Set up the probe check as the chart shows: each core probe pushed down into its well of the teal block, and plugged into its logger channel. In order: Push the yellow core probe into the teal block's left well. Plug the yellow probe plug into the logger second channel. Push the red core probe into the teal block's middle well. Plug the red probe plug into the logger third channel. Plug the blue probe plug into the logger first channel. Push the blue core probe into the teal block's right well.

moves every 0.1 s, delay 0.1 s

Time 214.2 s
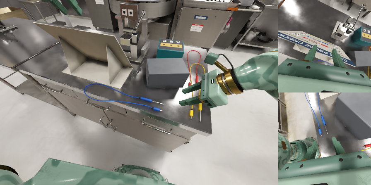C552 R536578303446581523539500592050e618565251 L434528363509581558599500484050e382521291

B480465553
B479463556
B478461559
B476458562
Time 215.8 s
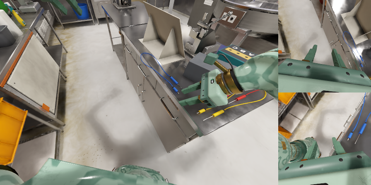C552 R536578303446581523539500592050e619565253 L434528363509581558599500484050e382521285

B473451573
B473451573
B473452571
B474454569
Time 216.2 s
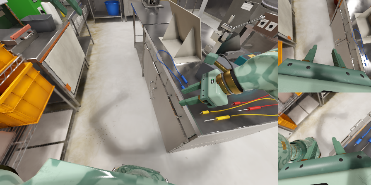C552 R536578303446581523539500592050e618565251 L434528363509581558599500484050e382521291

B475455567
B476457565
B477459562
B477460559
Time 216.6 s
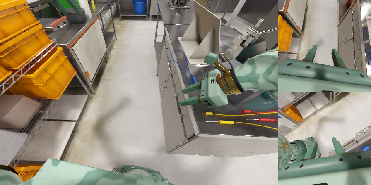C552 R536578303446581523539500592050e618565251 L434528363509581558599500484050e382521291

B478462556
B480465553
B481468549
B482470545
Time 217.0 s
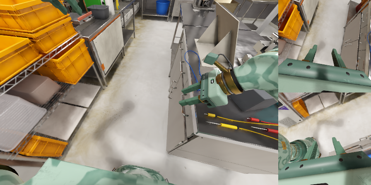C552 R536578303446581523539500592050e618565252 L434527363509581558599501484050e382521291

B484472541
B486475537
B487478533
B489481529
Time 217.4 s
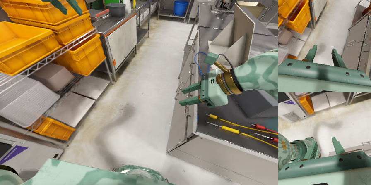C552 R536578303446581523539500592050e618565252 L434528363509581558599500484050e382521289

B490484524
B492487519
B494491515
B496494510
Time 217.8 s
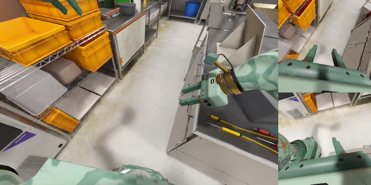C552 R536578303446581523539500592050e618565252 L434528363509581558599500484050e382521290

B498497505
B499497502
B498493500
B496486499
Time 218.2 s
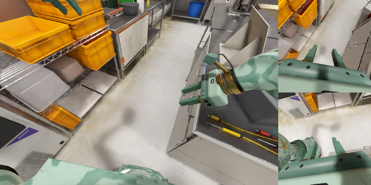C552 R536578303446581523539500592050e618565251 L434528363509581558599500484050e382521291

B493479499
B491473499
B489467499
B488461499
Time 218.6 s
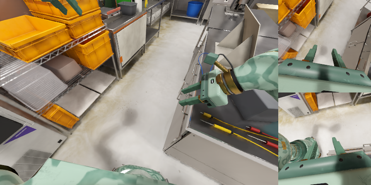C552 R536578303446581523539500592050e618565251 L434528363509581558599500484050e382521291

B487456499
B485453499
B484450499
B483448499
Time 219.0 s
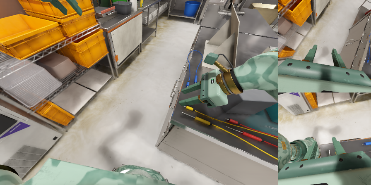C552 R536578303446581523539500592050e618565251 L434528363509581558599501484050e382521290

B483448499
B484449498
B485451498
B485454499
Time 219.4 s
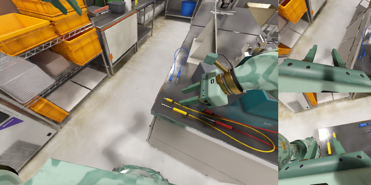C552 R536578303446581523539500592050e618565251 L434528363509581558599501484050e382521291

B486458499
B488462499
B490467499
B492474500
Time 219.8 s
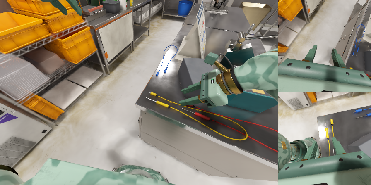C552 R536578303446581523539500592050e618565251 L434528363509581558599501484050e382521291

B494481500
B496488500
hold
hold
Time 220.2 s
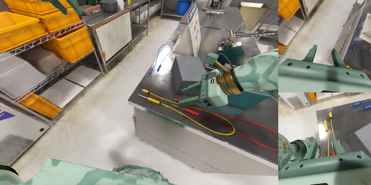C552 R536578303446581523539500592050e618565251 L434528363509581558599501484050e382521291

hold
hold
hold
hold
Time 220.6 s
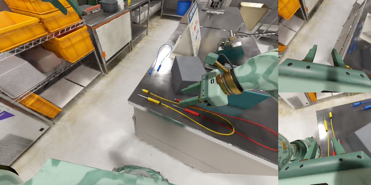C552 R536578303446581523539500592050e618565251 L434528363509581558599501484050e382521291

hold
R492501504 L500506495500503500500
R484503509500501500500 L500515490500507500500
R476507514500502500500 L498525486500512500500
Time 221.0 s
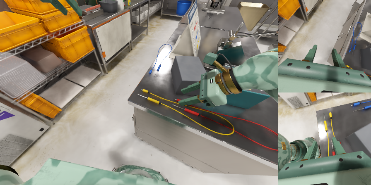C552 R535578304446581523539500592050e617566253 L434529362510581558598501482050e381522290

R472512517500502500500 L498532481500515500500
R476518514501502500500 L498537478500518500500
R482523510 L499540476500519500500
R488525506 L499538476500518500500
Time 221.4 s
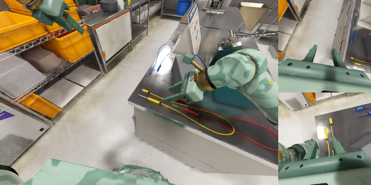C552 R524584310447581524542500591050e609569261 L433543355522581554592501461050e373531282

R491525504 L499535478500517499500
R495520502 L499527483499513499500
R497513501 L499518488499509500500
R499507501 L500509493500505500500
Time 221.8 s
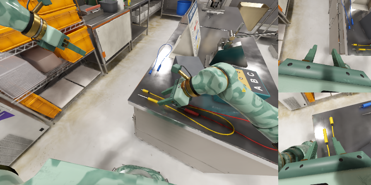C552 R520594312447581525542500591050e606575261 L433558345535581547580500440050e365536270

hold
hold
R500499499
hold
hold
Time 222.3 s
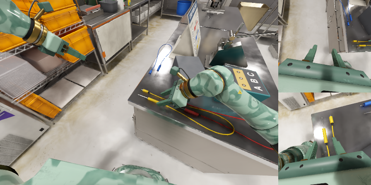C552 R519596312447581525542500591050e605576260 L433560344537581545577500436050e364537268

hold
hold
R500499499
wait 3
R499500501500500500482
R498501502
R497502502
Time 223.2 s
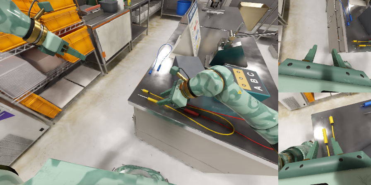C552 R519596313447581525542500591032e605576261 L433560344537581545577500436050e364537268

R496503502500501500500
R496503502
R496502502
R496502502
